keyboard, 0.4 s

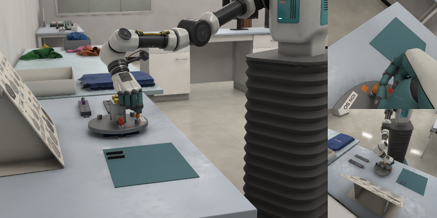R -94 347 1289, 11 99 -3, 40 -7 -91, 0, tips 19 38 105, 19 53 107, 7 45 63, -10 43 56, -22 42 51. Base. Camera 407, -1 25 97, 100 2 0

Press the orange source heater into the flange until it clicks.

> d1 f12 w1 thumb -2 -1 0 index -1 0 1
